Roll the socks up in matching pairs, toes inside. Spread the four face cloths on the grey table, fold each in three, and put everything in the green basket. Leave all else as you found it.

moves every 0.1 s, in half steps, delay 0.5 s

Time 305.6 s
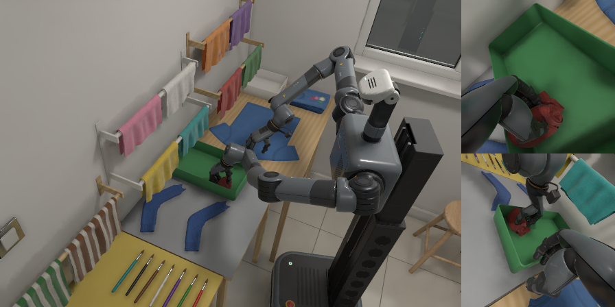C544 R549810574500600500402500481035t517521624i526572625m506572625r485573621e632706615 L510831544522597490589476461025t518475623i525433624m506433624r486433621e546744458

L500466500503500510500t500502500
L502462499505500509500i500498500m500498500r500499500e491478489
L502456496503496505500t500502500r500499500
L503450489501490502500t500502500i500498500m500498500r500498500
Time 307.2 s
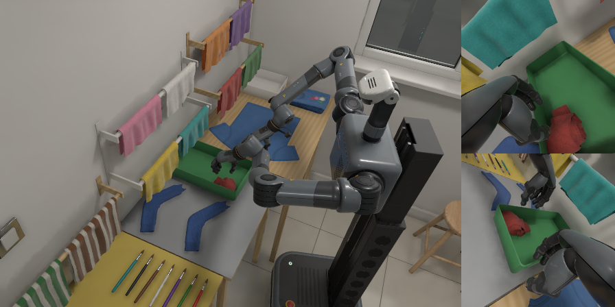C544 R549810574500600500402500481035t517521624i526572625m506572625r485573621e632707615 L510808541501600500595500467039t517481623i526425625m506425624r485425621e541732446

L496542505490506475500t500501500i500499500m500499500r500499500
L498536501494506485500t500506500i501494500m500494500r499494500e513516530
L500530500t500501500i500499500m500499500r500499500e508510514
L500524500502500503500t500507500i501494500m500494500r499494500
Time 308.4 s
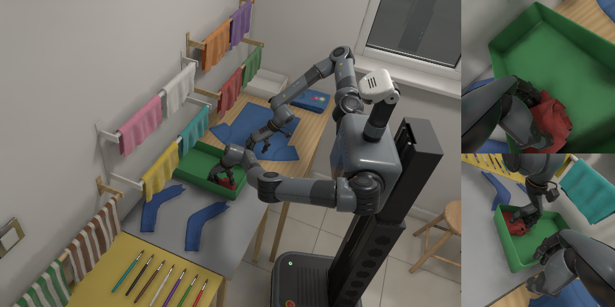C544 R549809574500600500402500481035t517521624i526572625m506572625r485573621e632706615 L510833543527595488587470461068t516495624i527411625m506411624r484411621e547745459

L492504502498500497500t501491500i500505500m500502500r501508500
L492504502498500497500t500496500i500503500m500504500r500503500
L493504504497500495500t500497500i500503500m500501500r500504500
L492504502497500495500t500488499i499508500m500504500r501506500
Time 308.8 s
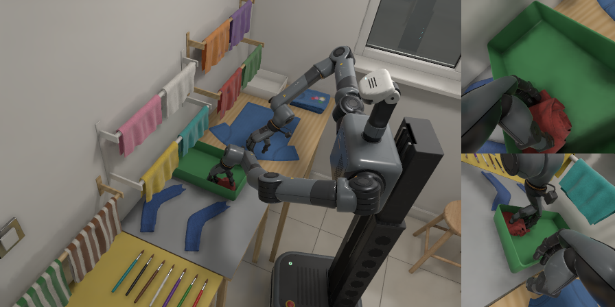C544 R550809574500600500402500481035t517521624i526572625m506572625r485573621e632706615 L509833543528595488587469461066t516495624i527413624m506412624r484411621e547745461

L492504502497500495500t500497500i500503500r500504500
L492504502497500495500t500496500m500504500r500504500
L495504503497500495500t500499500i500501500m500504500r500503500
L494502501497500495500t500497500m500504501r500504500
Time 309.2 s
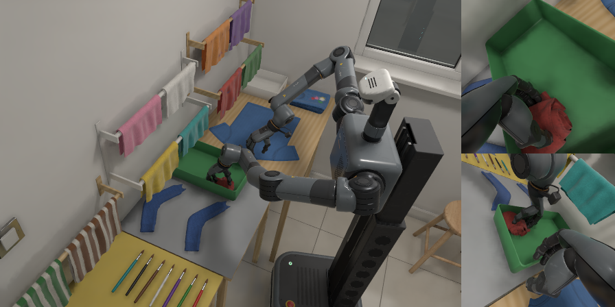C544 R550809574500600500402500481035t517521624i526572625m506572625r485573621e632706615 L507833544531594486586466462055t517489624i527419624m506416624r484417621e549746464

L495502503499500494500t500496500i500502501m500504501r500504500
L495504503499500494500t500496500m500504500r500504500
L497504502497500495500t500495500i500502500m500501500r500505500
L498504501t501483497i499507499m500504499r500505500
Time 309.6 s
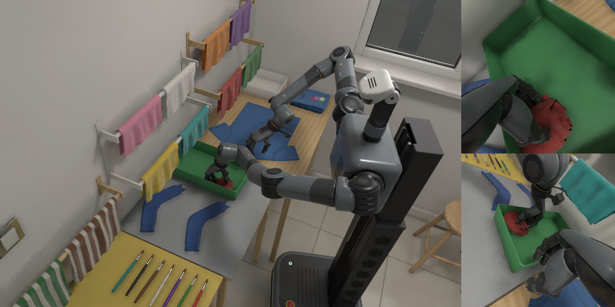C544 R550809574500600500402500481035t517521624i526572625m506572625r485573621e632706615 L506833545535592484584462462045t517484623i526425624m506421624r485422621e551747468

Lt502475494i499512497m500507499r500505500
Lt502481495i499510498r500504500
Lt501493498i500505499r500505500
Lt500502501i500501500r500505500
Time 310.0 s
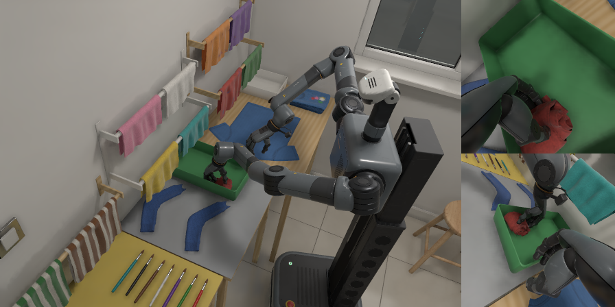C544 R550809574500600500402500481035t517521624i526572625m506572625r485573621e632706615 L505833546539591483583458463036t517480623i526429624m506426624r485427621e554748473

Lt499505502i500500501m500501501
Lt499505502i500499501r500503500
Lt500505502
Lt500503501r500503500
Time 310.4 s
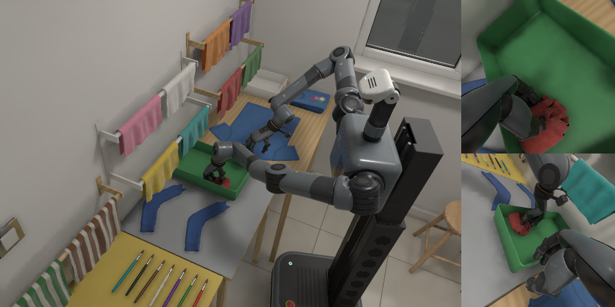C544 R549809574500600500402500481035t517521624i526572625m506572625r485573621e632706615 L505834546539590483582457463012t518463620i525437623m506432623r486432621e555749474

Lm500501500
Lt500501500
Lt500501500
L505500497t500502501i500499501
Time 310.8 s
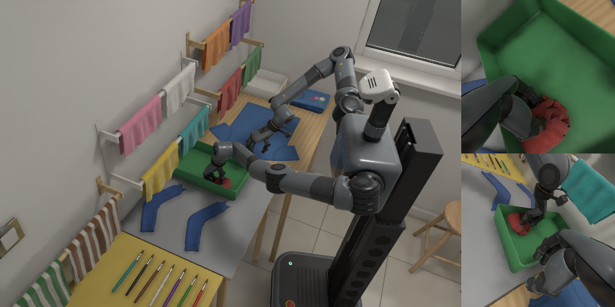C544 R549809574500600500402500481035t517521624i526572625m506572625r485573621e632706615 L505834546539590483583457463017t517468622i525437624m506433624r486437621e555749474

L518500492
L529500486m500499500
L532500484t500503500i500496500m500498500r500496500
L529500486t500505500i501493500m500495500r499491500e480486470
L522500490499500498500t500506500i501492500m500495500
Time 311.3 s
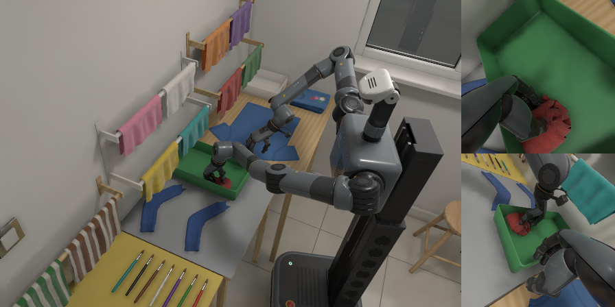C544 R549810574500600500402500481035t517521624i526572625m506572625r485573621e632706615 L505834545539590483583457463020t517472623i525436624m506434624r486439621e554748473

L517498493t500505500i501493501m500496501r499492500
L513500495i501494501m500497501
L505500497500500500500t500503500i501494501m500496501r500495500
L502500499502500503500i501494500m500497500
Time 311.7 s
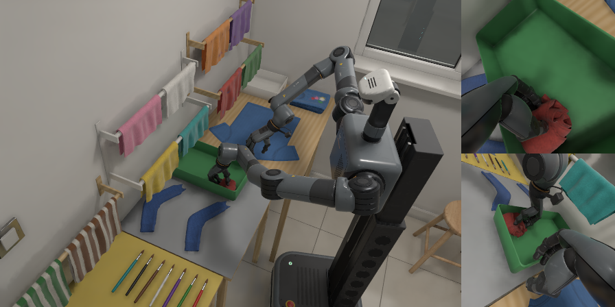C544 R549809574500600500402500481035t517521624i526572625m506572625r485573621e632706615 L511834542539591483583458463025t517474624i525434624m506432624r486436621e549746464

L500500500504500507500t500503500i501493500m500496500r500497500
L496496500504500507500i501492500m500496500r500498500
L494494501504500507500t500503500i501492500m500495500r500497500
L493492504503500510500t500503500i501493500m500497500r500497500
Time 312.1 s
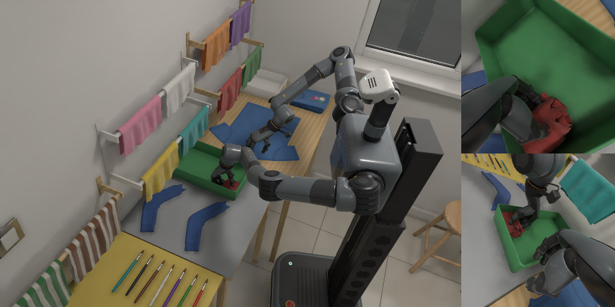C544 R550809574500600500402500481035t517521624i526572625m506572625r485573621e632706615 L514833541539590483583457463035t517479624i526428625m506427625r485428621e548745462

L495488503504500511500t500501500i500497500m500501500r500499500
L494484501505500513500i500502500
L496478500505500513500t500499500i500504500m500503500r500501500
L497470502508500514500i500505500
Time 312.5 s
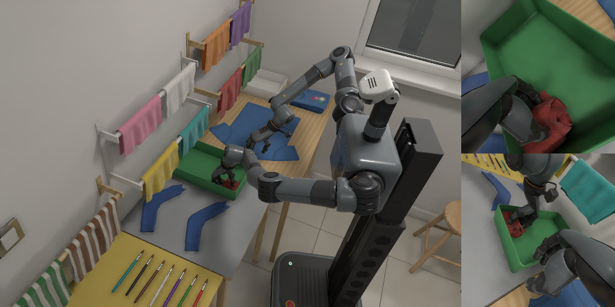C544 R549810574500600500402500481035t517521624i526572625m506572625r485573621e632706615 L513832542534593486585463462044t517482624i526421625m506422625r485424621e546744459

L497466502508500514500t500498500i500505500m500502500r500502500
L496464500506500515500t500496500i500502500r500505500e490476483
L495462499506500515500t500499500r500502500
L492464493505500513500t500498500i500501500m500501500r500501500
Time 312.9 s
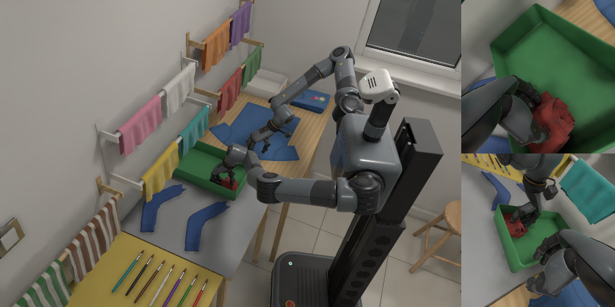C544 R549809574500600500402500481035t517521624i526572625m506572625r485573621e632706615 L511828542523597489588474461044t517483624i526421625m506423625r485423621e545742456

L487464485506500510500t500491498i500506499m500504499r500501500
L479462473506500510500t500498500i500504500m500503500
L474460464504500511500t500498500i500504500m500504500r500503500
L472460456504500511500t500499500i500501500m500501500e494474450
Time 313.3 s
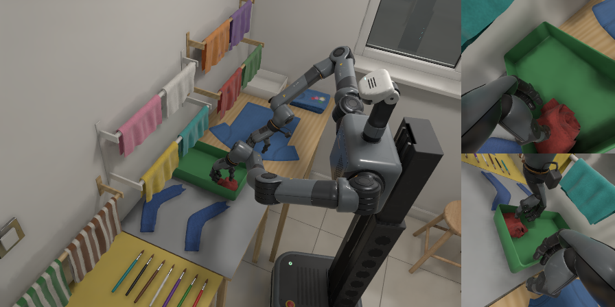C544 R549810574500600500402500481035t517521624i526572625m506572625r485573621e632707615 L510821543513599494590485460039t517480624i526424625m506425625r485427621e543737451

L475466461505500509500t500501500m500501500e496472456
L487482478502500503500t500498500i500501500m500501500e499486478
Re503502501 Lt500491498i500505499m500503499
Lt500501500i500499500m500501500
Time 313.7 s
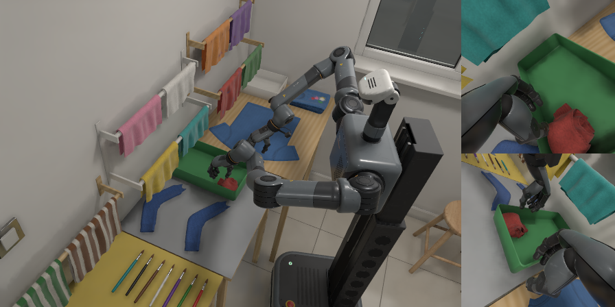C544 R549809574500600500402500481035t517521624i526572625m506572625r485573621e632707615 L505811536503600499591496459032t517477623i526428624m506429625r485428621e541733443

Li500500501
Lt500505501
R502498499 L500498500
Re509506499 Le500498500
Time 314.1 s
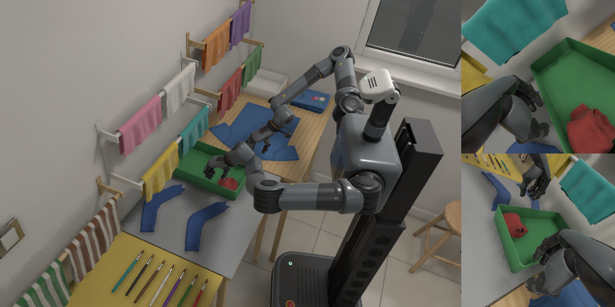C544 R549810574500600500402500481035t517521624i526572625m506572625r485573621e632706615 L502808532501600500591500459025t517472622i526431624m506431624r485429621e540730437

R500498500e515516498 Le499502498
Re524526498 Le500510496
Re528532496 Le499512494
Re528534496 Le499514494
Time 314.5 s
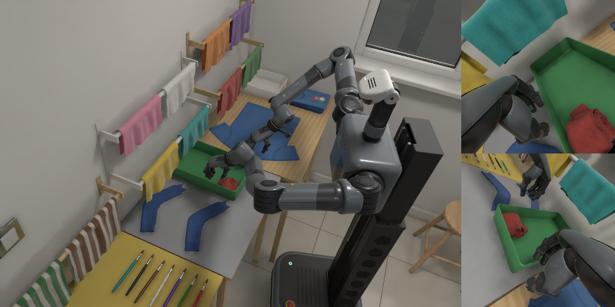C544 R550809574500600500402500481035t517521624i526572625m506572625r485573621e633707615 L502808532501600500591500459030t517476623i526430625m506430624r485429621e540730437

Re525534495 Le500514496
R499500498e523532496 Le500512496
Re516526495 L500500500e501510497
R500502500 L500502500
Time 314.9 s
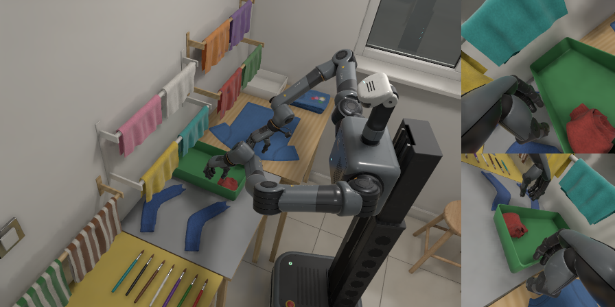C544 R549809574500600500402500481035t517521624i526572625m506572625r485573621e637712615 L502808532501600500591499459030t517476623i526430625m506430624r485429621e540732436

hold
hold
hold
L500500500
